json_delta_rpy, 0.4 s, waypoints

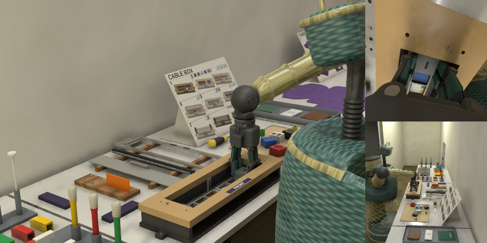R 504 -109 45, 0 -1 -100, -96 -27 0, 44. Base. Camera -620 964 698, 77 -57 -30, -60 -80 -2

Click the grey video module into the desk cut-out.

{"arm": {"position": {"x": 0.0, "y": 0.0, "z": 2.0}, "rotation": {"roll": 0.0, "pitch": 0.4, "yaw": 0.1}, "grip": 0.50}, "base": {"forward": 0.5, "left": 0.0, "turn_left": -0.1}}
